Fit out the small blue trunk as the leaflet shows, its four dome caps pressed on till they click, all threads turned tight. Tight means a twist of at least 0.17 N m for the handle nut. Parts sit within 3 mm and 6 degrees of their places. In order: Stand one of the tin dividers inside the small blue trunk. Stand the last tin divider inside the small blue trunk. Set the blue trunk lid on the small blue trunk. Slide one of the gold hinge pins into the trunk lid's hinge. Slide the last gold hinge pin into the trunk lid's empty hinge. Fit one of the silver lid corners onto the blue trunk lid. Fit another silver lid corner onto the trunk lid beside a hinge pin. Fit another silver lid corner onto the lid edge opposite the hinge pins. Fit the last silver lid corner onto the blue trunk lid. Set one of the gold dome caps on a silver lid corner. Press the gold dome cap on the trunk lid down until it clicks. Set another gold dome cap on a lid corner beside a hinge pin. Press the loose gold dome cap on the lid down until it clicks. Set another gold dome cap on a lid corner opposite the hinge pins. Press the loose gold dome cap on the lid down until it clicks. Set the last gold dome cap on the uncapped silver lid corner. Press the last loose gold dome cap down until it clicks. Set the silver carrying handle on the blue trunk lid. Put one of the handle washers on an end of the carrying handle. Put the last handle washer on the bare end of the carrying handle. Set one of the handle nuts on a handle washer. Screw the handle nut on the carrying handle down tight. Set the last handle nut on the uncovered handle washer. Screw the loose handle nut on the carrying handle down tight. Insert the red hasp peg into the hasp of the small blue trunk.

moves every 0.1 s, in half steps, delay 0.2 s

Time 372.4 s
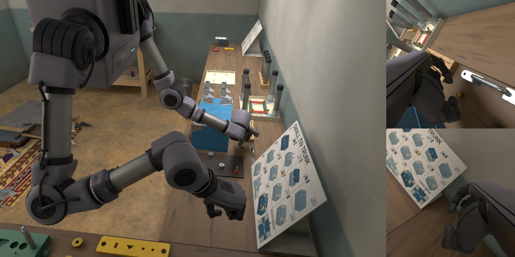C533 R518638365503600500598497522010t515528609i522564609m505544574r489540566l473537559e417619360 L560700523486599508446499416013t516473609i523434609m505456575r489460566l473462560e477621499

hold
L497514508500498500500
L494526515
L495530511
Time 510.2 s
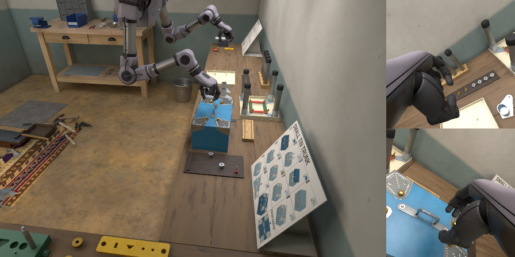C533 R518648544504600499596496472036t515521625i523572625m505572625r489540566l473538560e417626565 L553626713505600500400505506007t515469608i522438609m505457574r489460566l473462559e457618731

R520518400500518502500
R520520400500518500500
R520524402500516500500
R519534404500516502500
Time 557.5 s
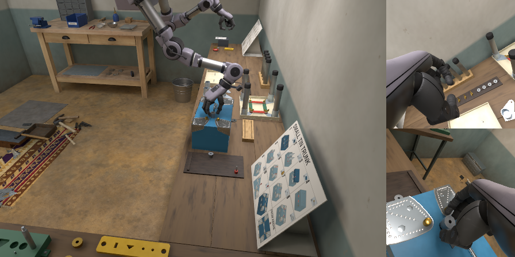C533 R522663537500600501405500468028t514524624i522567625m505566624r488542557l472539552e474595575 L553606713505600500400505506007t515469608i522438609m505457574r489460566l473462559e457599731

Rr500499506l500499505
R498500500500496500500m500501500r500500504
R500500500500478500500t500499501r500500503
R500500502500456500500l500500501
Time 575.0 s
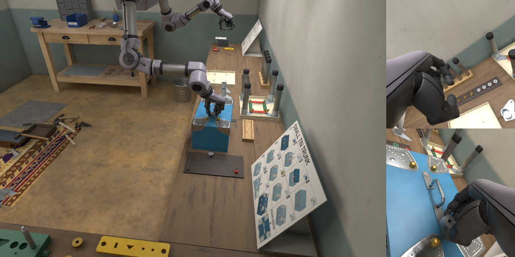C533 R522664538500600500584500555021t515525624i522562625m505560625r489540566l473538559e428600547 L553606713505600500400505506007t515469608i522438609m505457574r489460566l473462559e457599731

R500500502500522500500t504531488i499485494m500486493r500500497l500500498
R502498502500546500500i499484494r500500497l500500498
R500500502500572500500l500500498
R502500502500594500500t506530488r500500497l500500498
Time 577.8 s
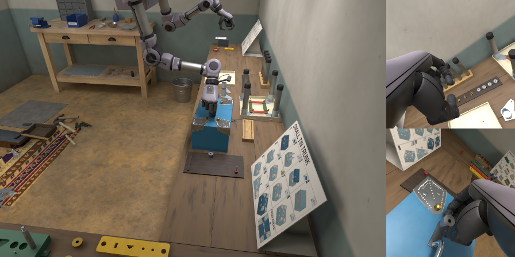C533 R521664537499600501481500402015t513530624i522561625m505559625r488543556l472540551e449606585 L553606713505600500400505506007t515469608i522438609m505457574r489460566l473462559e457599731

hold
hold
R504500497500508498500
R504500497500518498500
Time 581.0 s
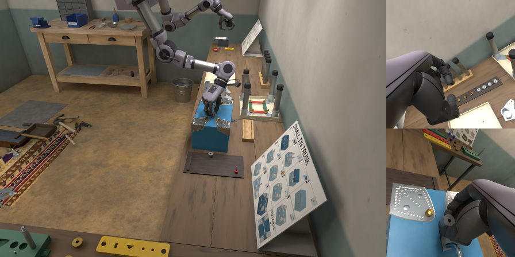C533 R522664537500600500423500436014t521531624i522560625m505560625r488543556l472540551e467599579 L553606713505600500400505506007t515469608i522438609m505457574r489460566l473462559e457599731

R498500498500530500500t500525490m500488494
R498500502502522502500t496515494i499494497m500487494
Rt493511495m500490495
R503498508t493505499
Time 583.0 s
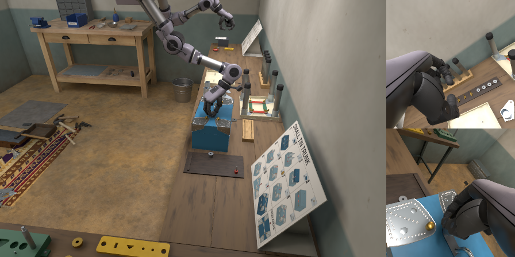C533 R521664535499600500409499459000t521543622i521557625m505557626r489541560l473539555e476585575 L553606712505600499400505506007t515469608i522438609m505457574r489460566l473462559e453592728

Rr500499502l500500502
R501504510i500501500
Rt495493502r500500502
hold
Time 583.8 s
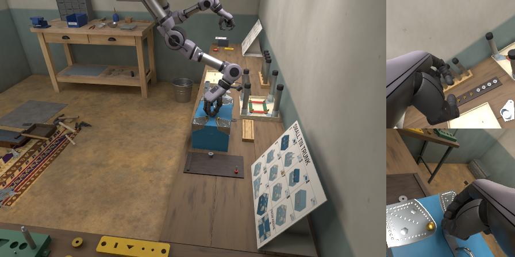C533 R521663535499600500409499460001t520542622i521558625m505557626r489540565l473538558e477583575 L553606712505600500400505506007t515469608i522438609m505457574r489460566l473462559e452591727

R501478510
R499472508
R499470508
R498470502t497499501m500502500r500500501l500499501
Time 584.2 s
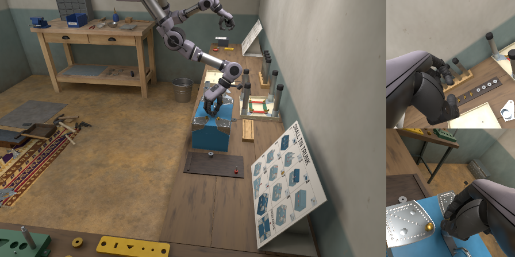C533 R521660536499600500409499459005t520537624i521558625m505556626r489540565l473538559e474585576 L553606713505600500400505506007t515469608i522438609m505457574r489460566l473462559e452591728

R500472498t499500500i500501500m500503500
R500484498r500500501
hold
R500500500
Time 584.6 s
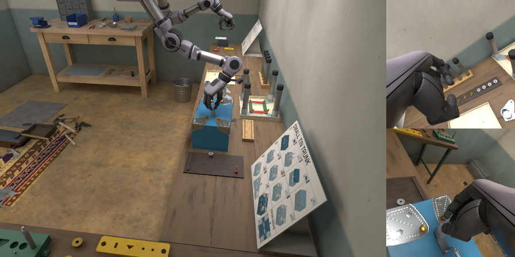C533 R521654537499600500409499459008t515535624i521558625m505558625r489540565l473537560e472586576 L553606713505600500400505506007t515469608i522438609m505457574r489460566l473462559e452591728

hold
hold
hold
hold
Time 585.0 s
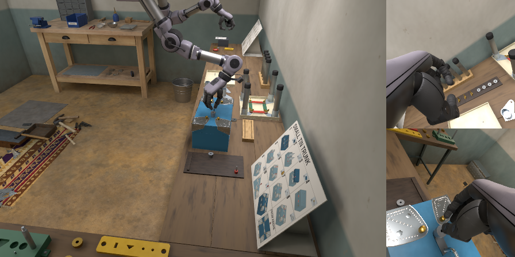C533 R521654537499600500409499459008t515535624i521559625m505558625r489540566l473537560e472586576 L553606713505600500400505506007t515469608i522438609m505457574r489460566l473462559e452591727

hold
hold
hold
hold
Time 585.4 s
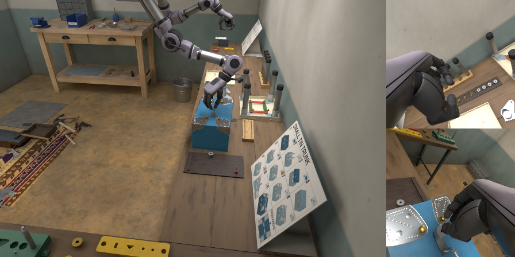C533 R521654537499600500409499459008t515535624i521559625m505558625r489540566l473537560e472586576 L553606713505600500400505506007t515469608i522438609m505457574r489460566l473462559e452591727

hold
hold
hold
hold
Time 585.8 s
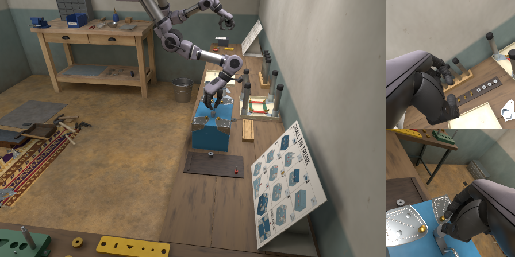C533 R521654537499600500409499459008t515535624i521559625m505558625r489540566l473537560e472586576 L553606713505600500400505506007t515469608i522438609m505457574r489460566l473462559e452591727

hold
hold
hold
hold
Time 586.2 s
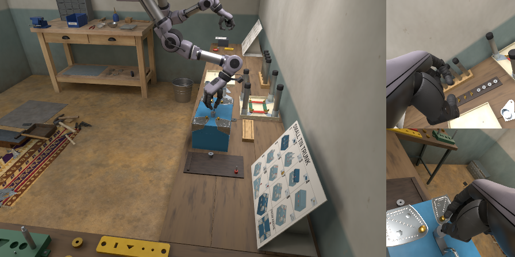C533 R521654537499600500409499459008t515535624i521559625m505558625r489540566l473537560e472586576 L553606713505600500400505506007t515469608i522438609m505457574r489460566l473462559e452591727

hold
hold
hold
hold
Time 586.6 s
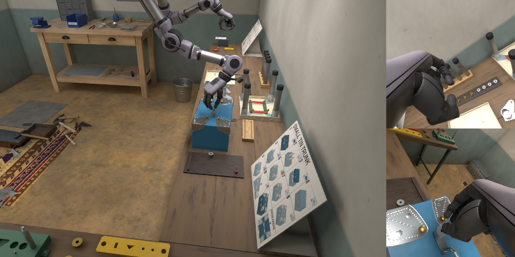C533 R521654537499600500409499459008t515535624i521559625m505558625r489540566l473537560e472586576 L553606713505600500400505506007t515469608i522438609m505457574r489460566l473462559e452591727

R499490496500494500500t500498500i500502500m500502500
R497482494500486500500t500494500i501506500m500506500
R498488498500472500500t500491500i501509500m500509500
R501500504500456498500t500489500i501511500m500511500
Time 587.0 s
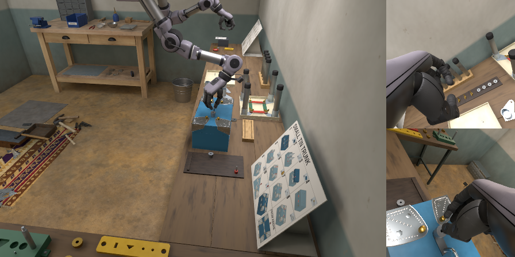C533 R521652536499600500410499456010t515534624i522560625m505560625r489540566l473537560e470587576 L553606713505600500400505506007t515469608i522438609m505457574r489460566l473462559e452591727

R501504506500448498500
R501506504498448500500
R503504504498450500500
R503504506500450498500
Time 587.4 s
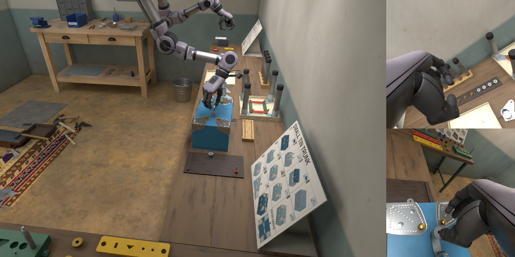C533 R521652537499600500429500430033t515523624i523571625m505571625r489540566l473537560e462591581 L553606713505600500400505506007t515469608i522438609m505457574r489460566l473462559e452591727

R501506506500450498500
R501506504500448500500
R503506504500448498500
R503504504500448498500
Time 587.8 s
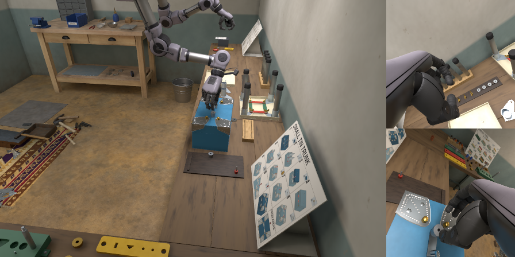C533 R522653538500600500460500408035t515522624i523572625m505572625r489540566l473537560e453595585 L553606713505600500400505506007t515469608i522438609m505457574r489460566l473462559e452591727

R501506506500450498500
R501504504502452498500
R501504504502462500500
R500502502500472500500
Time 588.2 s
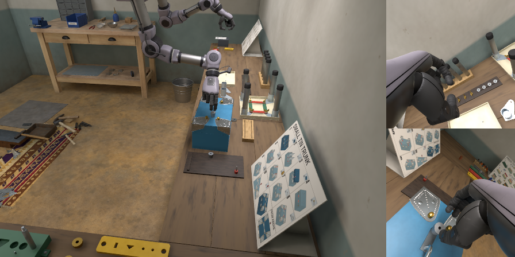C533 R522654539500600500498500400035t515522624i523572625m505572625r489540566l473537560e443597586 L553606713505600500400505506007t515469608i522438609m505457574r489460566l473462559e452591728

R502502502500484498500
hold
hold
hold
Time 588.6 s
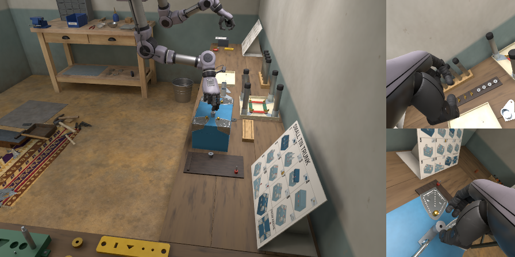C533 R522655539500600500517500401035t515522624i523572625m505572625r489540566l473537560e440598586 L553606713505600500400505506007t515469608i522438609m505457574r489460566l473462559e452591727

R498504498500496500500
R498508498500490500500
R498510500500486500500
R500508500500486500500
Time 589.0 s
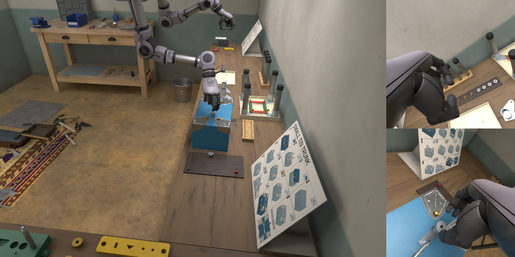C533 R522655539501600500519500402035t515522624i523572625m505572625r489540566l473537560e438598586 L553606713505600500400505506007t515469608i522438609m505457574r489460566l473462559e452591727

R500508500500486500500
R500508498500486500500
R500510500500486500500
R500510500500488500500
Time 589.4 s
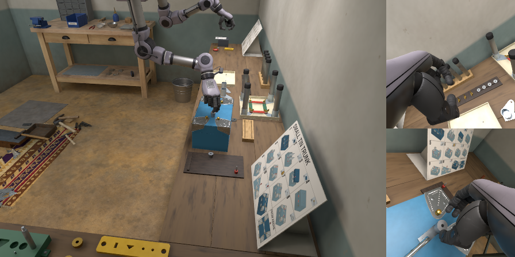C533 R522657539500600500529500404035t515522624i523572625m505572625r489540566l473537560e436598585 L553606713505600500400505506007t515469608i522438609m505457574r489460566l473462559e452591727

R500508500500486500500
R500508500500488500500
R498512500500492500500
R498516500
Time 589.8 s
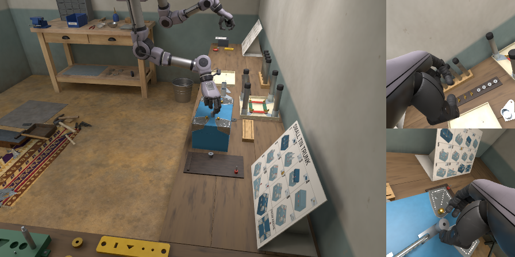C533 R522659539500600500539500408035t515522624i523572625m505572625r489540566l473537560e435598584 L553606713505600500400505506007t515469608i522438609m505457574r489460566l473462559e452591727

R500518500
R502516500
R500510500
hold
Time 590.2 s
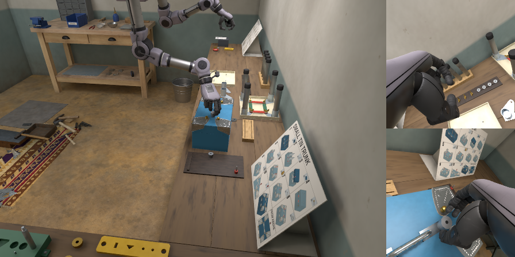C533 R522663539500600500541500409035t515522624i523572625m505572625r489540566l473537560e435598584 L553606713505600500400505506007t515469608i522438609m505457574r489460566l473462559e452591727

hold
hold
R502500500500502500500t500503500i500498500m500496500
R502502500500504500500t500506500i499495500m500493500
Rt500509500i499491500m500490500
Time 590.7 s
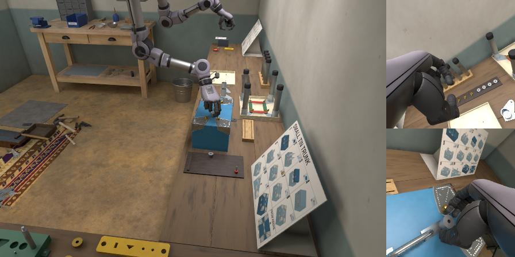C533 R522663539500600500541500409034t515522624i523572625m505572625r489540566l473537560e435598584 L553606713505600500400505506007t515469608i522438609m505457574r489460566l473462559e452591727

Rt500510500i499490500m500495500
Rt500498500i499494500m500495500
Ri500499500m500496500
Rt501512497i500496499m500494498r500500499l500500499
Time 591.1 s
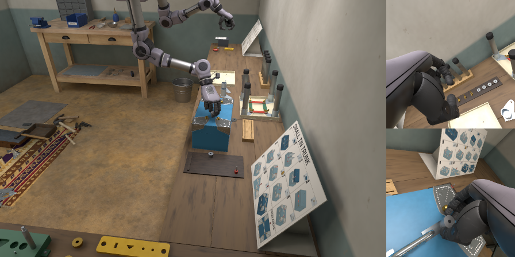C533 R522664539500600500539500408019t515529625i522563625m505563625r489540566l473537560e435598584 L553606713505600500400505506007t515469608i522438609m505457574r489460566l473462559e452591727

R500500500500502500500t502526492i499490496m500490495r500500497l500500497
R500500500500510500500t503526491i499489496m500490494
R502500498500522500500t503522492m500491495r500500497l500500497
R502500498500534500500t503523493m500490496r500500497l500500498
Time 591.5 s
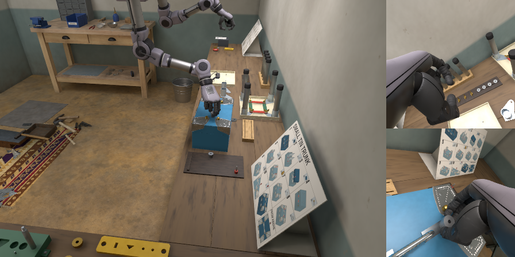C533 R522664539500600500538500407016t515530624i522562625m505560625r489540564l473537558e436598584 L553606713505600500400505506007t515469608i522438609m505457574r489460566l473462559e452591727

R502498498500542500500t504526491i499487496m500489495l500500498
R502498498500538500500t505529489i499486495m500488495r500500497l500500498
R502500498500528500500t507532487i499485495m500487494l500501498
R502500498500516500500t509531488i499487495r500501497l500501498
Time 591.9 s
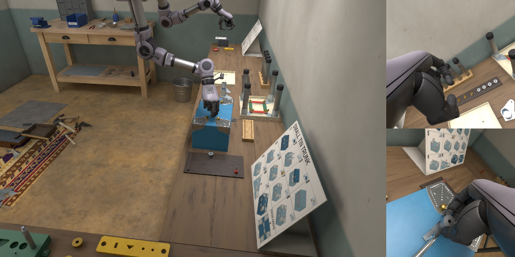C533 R522664539500600501513501401015t512530624i522561625m505559624r489540560l473537555e442597585 L553606713505600500400505506007t515469608i522438609m505457574r489460566l473462559e452591727

Rt510530488l500501498
Rt510529489i499488496m500488495r500501498
Rt510528490i499489496r500501499l500501499
Rt510527490m500489495r500501499l500501499
